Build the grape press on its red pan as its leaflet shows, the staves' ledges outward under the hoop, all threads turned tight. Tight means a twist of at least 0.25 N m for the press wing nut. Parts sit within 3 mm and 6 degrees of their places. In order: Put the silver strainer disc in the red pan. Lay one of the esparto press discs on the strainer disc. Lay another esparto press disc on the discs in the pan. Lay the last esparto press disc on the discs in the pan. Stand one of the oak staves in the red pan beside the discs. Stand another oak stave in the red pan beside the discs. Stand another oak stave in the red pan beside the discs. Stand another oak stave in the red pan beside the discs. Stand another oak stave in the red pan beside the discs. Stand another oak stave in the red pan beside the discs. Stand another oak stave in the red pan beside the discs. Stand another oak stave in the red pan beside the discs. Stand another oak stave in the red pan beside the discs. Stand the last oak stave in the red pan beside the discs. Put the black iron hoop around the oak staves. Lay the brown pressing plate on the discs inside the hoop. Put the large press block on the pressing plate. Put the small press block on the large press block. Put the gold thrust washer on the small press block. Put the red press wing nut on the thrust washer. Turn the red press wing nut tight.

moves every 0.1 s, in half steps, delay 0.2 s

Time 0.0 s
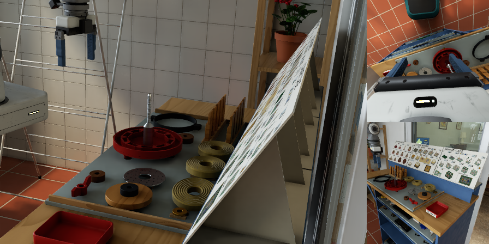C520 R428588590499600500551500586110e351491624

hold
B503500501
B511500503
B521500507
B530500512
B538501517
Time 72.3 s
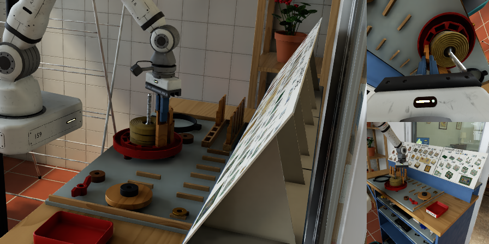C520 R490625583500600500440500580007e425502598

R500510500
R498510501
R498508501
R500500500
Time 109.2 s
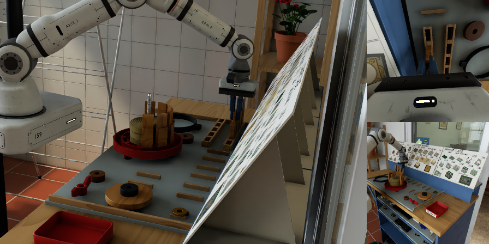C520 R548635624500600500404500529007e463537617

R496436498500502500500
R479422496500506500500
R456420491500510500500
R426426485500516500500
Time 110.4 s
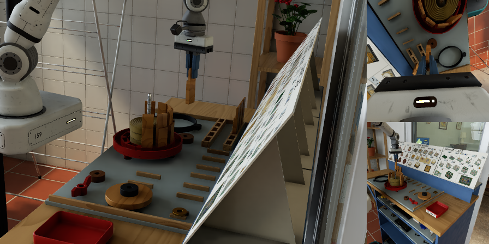C520 R505598615500600500420500560007e420500611

R385458477501526502500
R392476476501526502500
R403496481500524503500
R426524485500518503500
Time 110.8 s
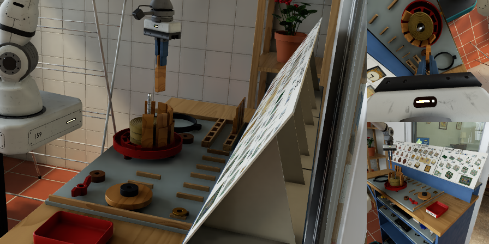C520 R481590611501600501432500574007e396492609

R452548489500510503500
R476578495501506502500
R492596499500502500500
R500598500
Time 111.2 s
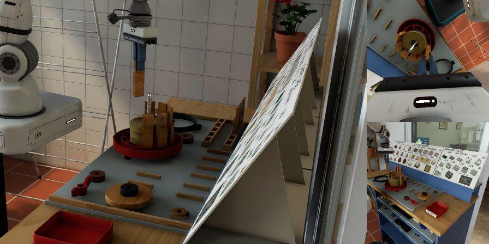C520 R470599609500600501439500580007e391492608

R500586500
R500564500
R500542500
R500526500
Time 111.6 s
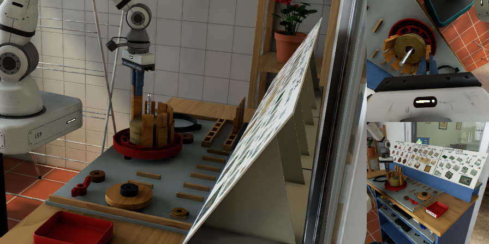C520 R469616609500600500439500580007e400493608

R500518500
R500510500
hold
hold
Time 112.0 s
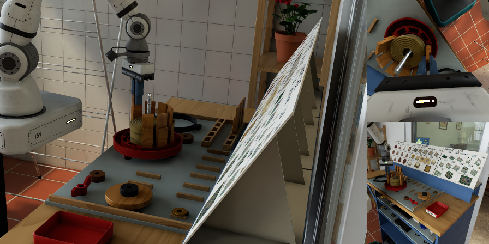C520 R470622609500600500439500580007e406495608

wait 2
R500502500
R497504500
R497508500
R499510498
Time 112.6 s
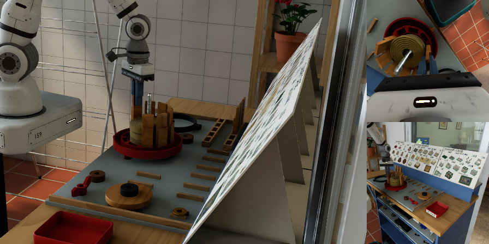C520 R469622609500600500439500580007e407495608

R500512500
R500512500
R498510501
R500510500
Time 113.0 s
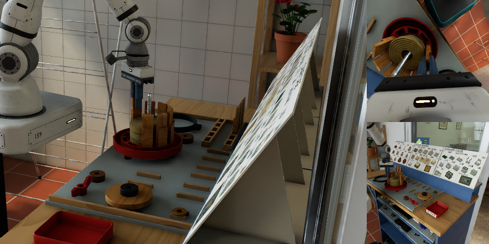C520 R469625608500600500439500580007e409495608

R500512500
R500512500
R500510500
R500508500
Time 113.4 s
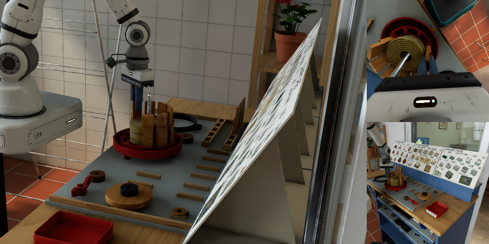C520 R469627608500600500439500580007e410496608

R500508500
R500500500
hold
hold
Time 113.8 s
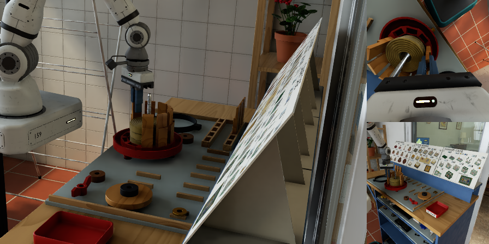C520 R469628609500600500439500580007e411496608

hold
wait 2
R498500501500500500515
hold
hold
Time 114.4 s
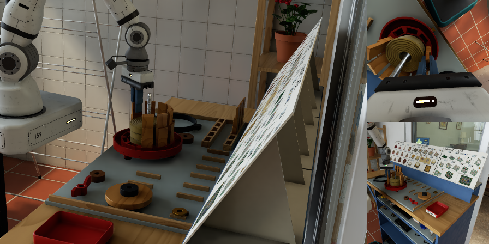C520 R469628609500600500439500580007e411496608

R500500500
hold
hold
hold
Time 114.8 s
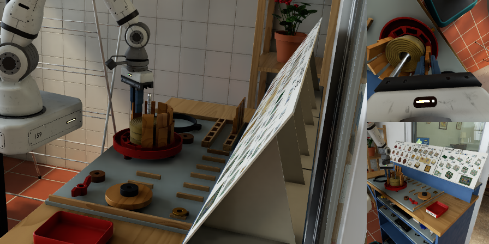C520 R469628609500600500439500580022e411496609

hold
R500494500
R500484500
R500464500
R500440500
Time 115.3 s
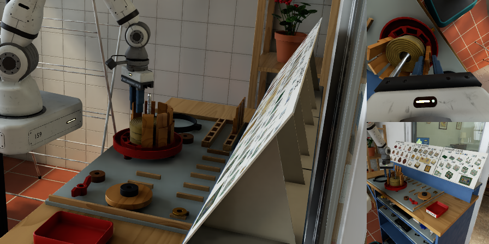C520 R469627609500600500439500580022e411496609

R507420502500498500500
R523408508500496500500
R549412516500490500508
R579430525501482502500
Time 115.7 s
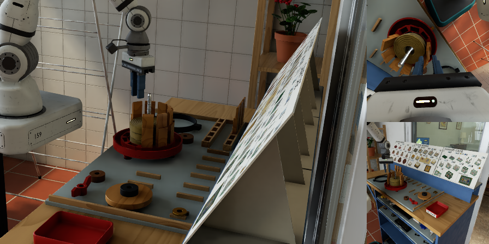C520 R471611609501600500438500579022e399493609

R602454536500478503500
R617480542498476501500
R622498543500474500500
R624510542502472499500
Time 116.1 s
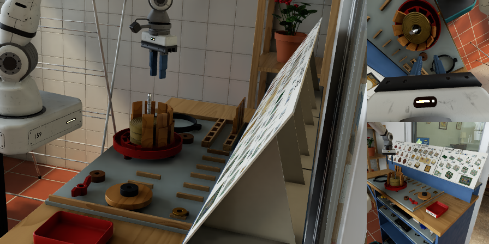C520 R488600615500600500429500571030e405494610

R624520542502472499500
R622526543499474498500
R622528543499474498500
R622530543500474497500
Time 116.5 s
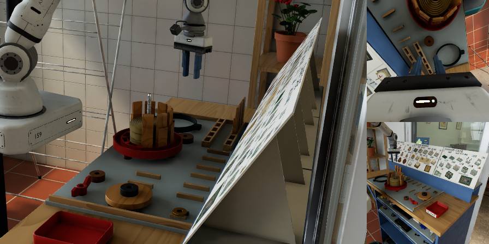C520 R513603623499600500417499555030e427503613

R621536541502474499500
R614544539502474499500
R598554534500478497500
R569564525500484497500
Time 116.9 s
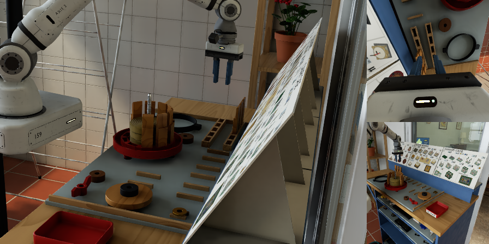C520 R541610633499600500407499537030e453525620

R541562514
R519548506
R506528501
R500512500500498500500
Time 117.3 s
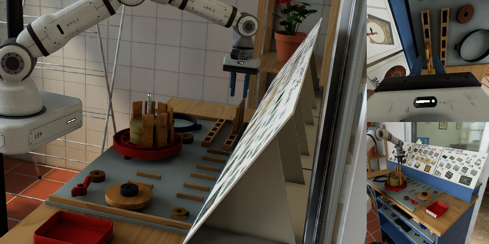C520 R551622636499600500405499530030e463538622

R499502498500498500500
R500500500
hold
hold
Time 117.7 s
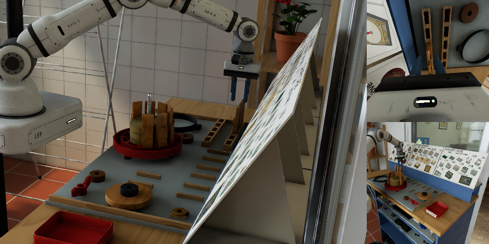C520 R552623636500600500404500529030e464538622

R500510500
R500524500
R501542502
R501552502
R500546500
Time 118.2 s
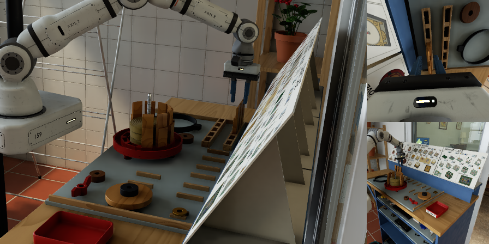C520 R551625636500600500404500529030e464539622

R500530500
R500514500
hold
hold
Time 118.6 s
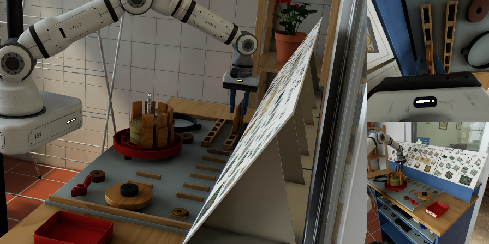C520 R552635636500600500404500529030e466543623

R500498500500500500470
hold
hold
hold
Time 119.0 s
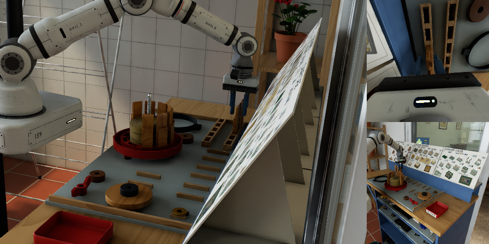C520 R552635636500600500404500529023e466543623

hold
R500500500
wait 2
R500488500
R499472498
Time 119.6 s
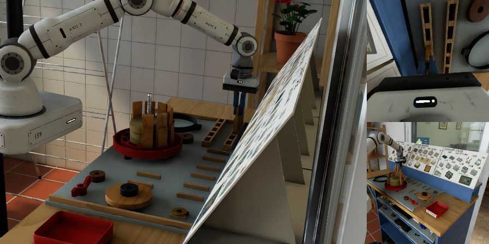C520 R552635636500600500404499529007e466543623

R496446498
R489424496
R469406488
R443398478
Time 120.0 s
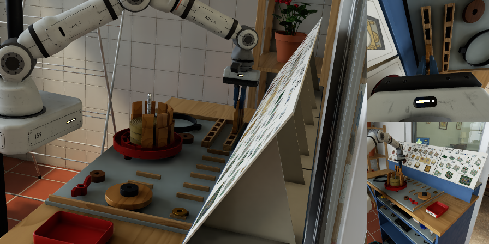C520 R551628636500600500404500529007e465540622

R419406466
R402422459
R391438455
R385448454
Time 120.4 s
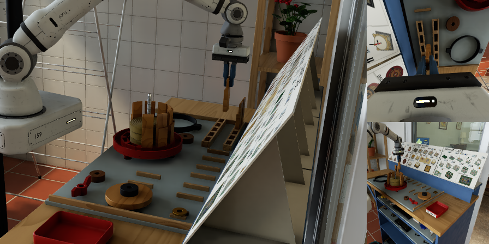C520 R539608631501600501404500529007e453524619

R381456452
R380462450
R379464449
R380464450498500501500
